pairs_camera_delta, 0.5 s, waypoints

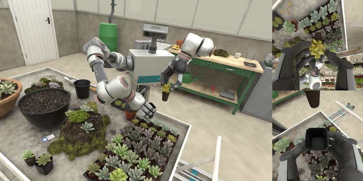R 57 98 783, 57 49 66, 46 48 -75, 50, tips 0 -36 145, 23 34 147, 0 32 147, -23 30 146. L 164 -24 773, -42 86 29, 46 48 -75, 41, tips 0 28 144, 23 -27 146, 0 -31 147, -23 -20 145. Base. Camera 703, 10 -86 -49

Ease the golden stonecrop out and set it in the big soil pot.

R: position x=-1 y=+0 z=+0 rotation rx=+0.0 ry=+0.1 rz=-0.1 grip=-15 thumb thumb_x=+0 thumb_y=+11 thumb_z=-2 index index_x=+0 index_y=-7 index_z=-1 middle middle_x=+0 middle_y=-6 middle_z=-1 ring ring_x=+0 ring_y=-4 ring_z=+0 | L: position x=-1 y=+0 z=+0 grip=-15 thumb thumb_x=+0 thumb_y=-12 thumb_z=-3 index index_x=+0 index_y=+6 index_z=-1 middle middle_x=+0 middle_y=+12 middle_z=-2 ring ring_x=+0 ring_y=+0 ring_z=+0 | base forward=+1 left=+1 turn_left=-6.8
